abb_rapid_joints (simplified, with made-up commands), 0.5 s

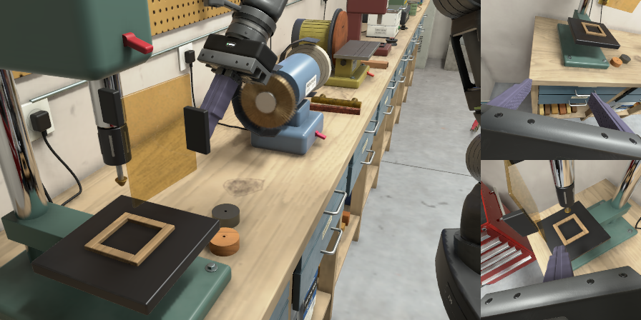R joints 12 8 22 88 3 57 137, 587 -130 288, 45 46 -77, 72 -70 0, 0. L joints -10 -14 -34 126 37 44 85, 477 264 174, 61 -53 -59, -65 -76 2, 110. Torso joints 538. Camera 542 460 536, -1 -89 -45, -100 3 -2
T_ROB_R: MoveAbsJ [11.5,8.1,21.7,88.0,2.9,56.6,137.5], v10, fine, tool0;
T_ROB_R: g_MoveTo 0.0;
T_ROB_L: MoveAbsJ [-9.9,-14.4,-34.3,125.8,36.5,43.6,85.3], v10, fine, tool0;
T_ROB_L: g_MoveTo 110.0;
Set_torso [538.0];

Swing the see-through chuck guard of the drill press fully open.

T_ROB_R: MoveAbsJ [9.9,10.5,21.8,85.9,1.0,56.0,139.6], v30, fine, tool0;
T_ROB_R: g_MoveTo 0.3;
T_ROB_L: MoveAbsJ [-9.9,-14.3,-34.3,125.8,36.6,43.6,85.3], v10, fine, tool0;
